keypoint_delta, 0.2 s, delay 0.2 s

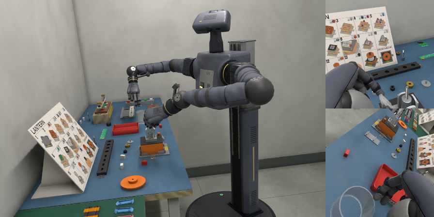R -198 434 1773, 0 100 0, 9 0 -100, 30, tips 15 24 124, 23 69 125, 6 69 125, -10 40 66, -22 39 60. L -87 405 1232, -21 82 54, 98 19 9, 7, tips 16 -31 124, 16 -62 125, 7 -45 63, -10 -42 56, -22 -42 51. Base. Camera 555, -2 26 97, 100 9 0

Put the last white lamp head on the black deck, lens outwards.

R500500500500501496499501505t500500500i501499499m500500500r500500500l500500500 L498523515493498499508500501t501486496i502513496m500500500r500500500l500500500 B500500500
